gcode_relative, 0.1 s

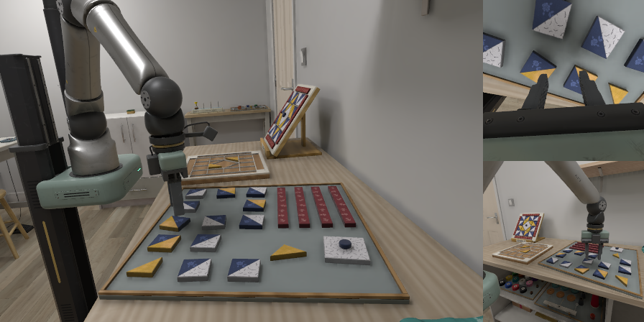R 372 -404 80, 0 1 -100, 30 -95 -1, 44. Base. Camera 501 -1020 337, 2 96 -27, 100 -4 -7

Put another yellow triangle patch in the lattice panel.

G91 G1 X-5.4 Y-23.0 Z-0.1 A0.1 B0.0 C2.7 S44.4
